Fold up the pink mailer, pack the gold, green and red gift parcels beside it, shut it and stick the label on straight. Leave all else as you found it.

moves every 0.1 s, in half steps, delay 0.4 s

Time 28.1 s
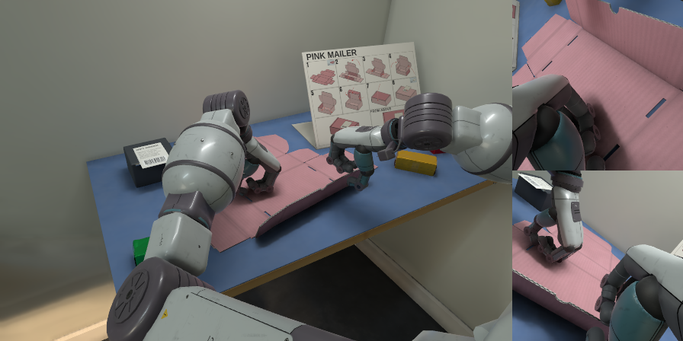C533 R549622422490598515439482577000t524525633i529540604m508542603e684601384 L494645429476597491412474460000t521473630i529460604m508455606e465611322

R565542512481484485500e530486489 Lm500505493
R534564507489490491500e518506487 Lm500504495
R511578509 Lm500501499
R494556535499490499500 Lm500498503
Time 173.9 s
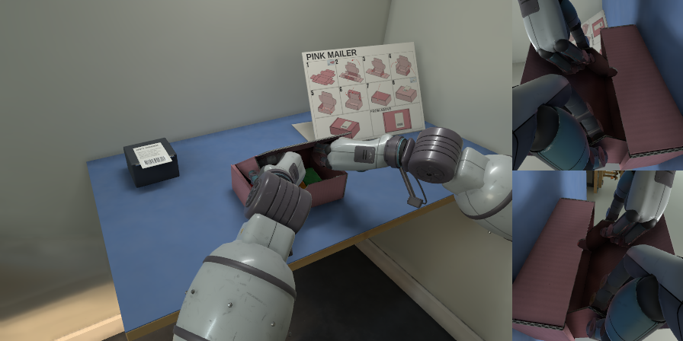C533 R540613431478542588403484483000t521543652i531561653m507561652e677634357 L498615412446542573425516435002t520455652i529433653m507433653e470637260

Lt502511501i500489501m499488502
R497506500 Lt502509501m499488502
Lt502506500i501496500m499491501
L500500500t502503500m499493501
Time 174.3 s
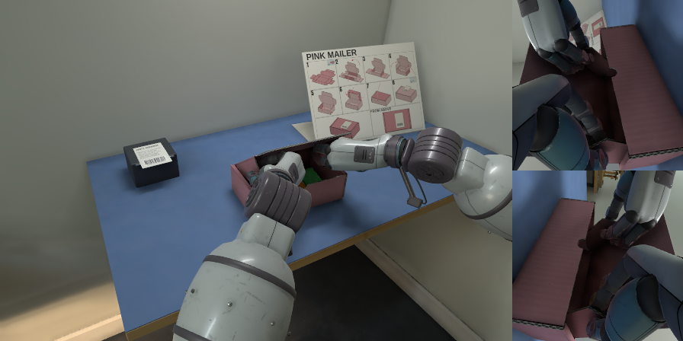C533 R540613431478542588403484483000t521543652i531561653m507561652e677634357 L498615412446543573425516435010t520459652i529428653m507429652e470637260

L511492485t501500500m499495501
L530478462t500493500i500502500m499500500
Rt505523492i498487494m500498500 L537468445t500483498i500507499m500506499
L531468442t501475494i499513496m501509497
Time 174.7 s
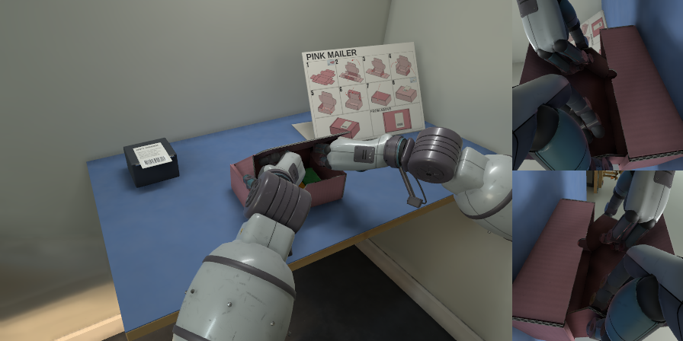C533 R540613431478542588403484483000t521543652i531561653m506561652e677634357 L498615412446542573425516435034t522472653i530419654m506416654e470637260

L495474447t501480495m501508498
L448484455t499509502i500493502m500499501
L416490460m500496502
L407490460
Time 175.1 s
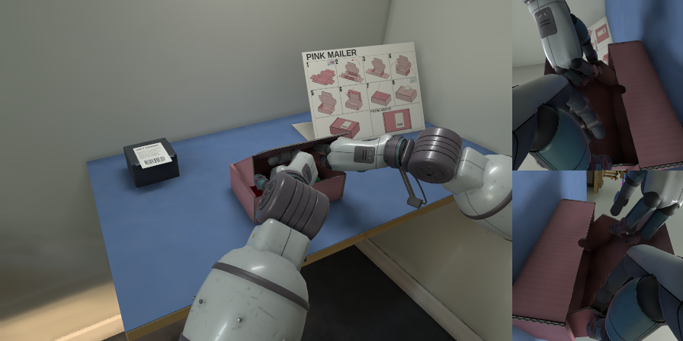C533 R540613431478542588403484483000t521544652i530561653m506562653e677634357 L504610404446542573425516435021t522461652i530423654m505418654e470638257

L431492471
L469496487i500499500
Rt506522492m500496498
hold
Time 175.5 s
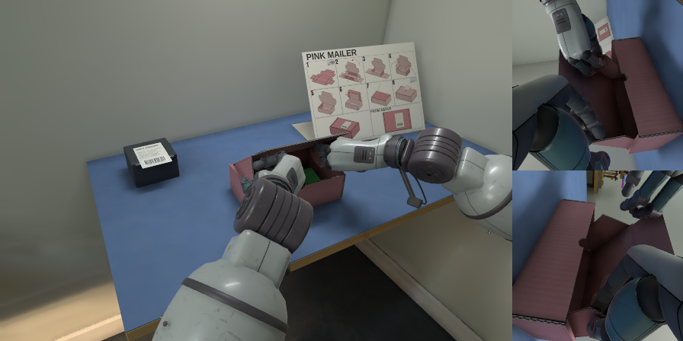C533 R540613431478542588403484483000t521544652i529562653m506563654e677634357 L493606394446542573426516435023t521463653i530420654m506419654e463633247

L499502501
hold
hold
L499502501
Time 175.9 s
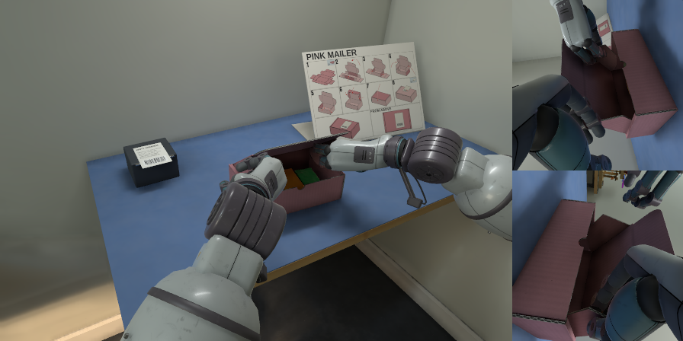C533 R540613431478542588403484483000t521544652i529561653m506563654e677634357 L487605391446543573425516435027t521466653i530418655m506418654e457628240

L499504501
hold
hold
L496496501499500499500i500499500m500499500
Rt507522492 L482482510489498491500t500504500i500496500m500496500
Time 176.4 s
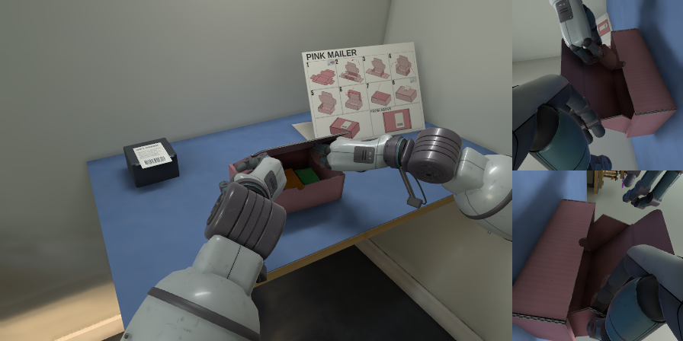C533 R540613431478542588403484483000t521544652i529561653m506563654e677634357 L486606391446542573426516435027t521466653i530418655m506418654e457628240

L465464521480494481500t500507500i500492500m500493500
L456456526474492475500t500510500i500490500m500490500
L458456525472492475500t500511500i500489500m500489500
L456454523472492475500t500511500i500489500m500489500
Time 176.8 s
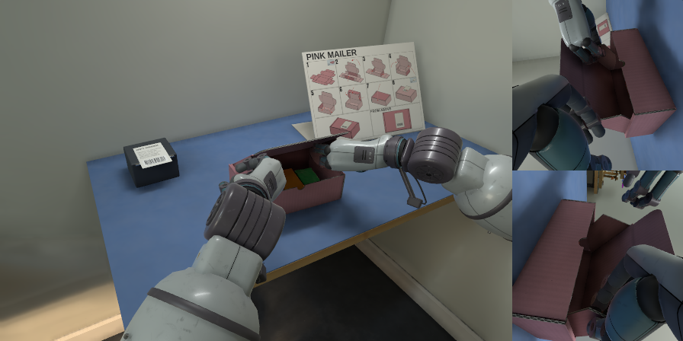C533 R540613431478542588403484483000t521544652i529561653m506563654e677634357 L486606391446543572426516435028t521466653i530418655m506418654e457628240

L455454525474492475500t500512500i500489500m500489500
L456456526474494475500t500512500i500489500m500489500
L460458528473492476500t500512500i500489500m500489500
L474462537473490479500t500511500i500489500m500489500
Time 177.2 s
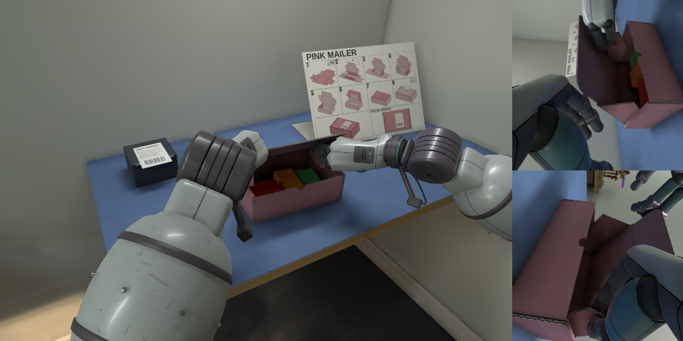C533 R540613431478542588403484483000t521544652i529561653m506563654e677634357 L478598395451562561432516429048t521476653i530407655m506407654e451618252

L492470548471488483500t501511500i500490500m500489500
L511476560468486486500t501511500i500490500m500489500
L522478566467486490500i500493500
L526480568468486491500t500504500
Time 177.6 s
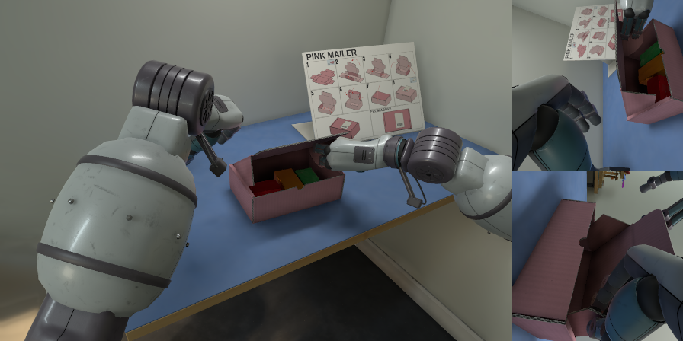C533 R540613431478542588403484483000t521544652i529561653m506563654e677634357 L469590400462581544438513422077t521490653i530393655m506393654e448606265

L526482568469486493500
Rt508522492 L526484568468486491500
L526484568468486491500
L532494565469484493500
